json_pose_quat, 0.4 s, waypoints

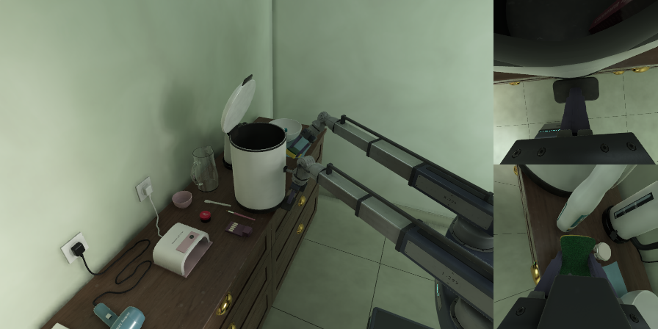R 847 -543 83, 53 43 -73, 85 -31 43, 47. L 746 -213 29, 29 -1 -96, -1 -100 0, 0. Camera 362 858 1020, 40 -72 -57, -89 -46 -5
{"right": {"position": [0.847, -0.543, 0.083], "rotation": [0.000, -0.723, -0.586, -0.367], "gripper": 0.047}, "left": {"position": [0.746, -0.213, 0.029], "rotation": [0.002, 0.989, -0.007, 0.146], "gripper": 0.000}}

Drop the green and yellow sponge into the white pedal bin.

{"right": {"position": [0.813, -0.528, 0.139], "rotation": [0.059, -0.687, -0.524, -0.500], "gripper": 0.046}, "left": {"position": [0.747, -0.213, 0.028]}}
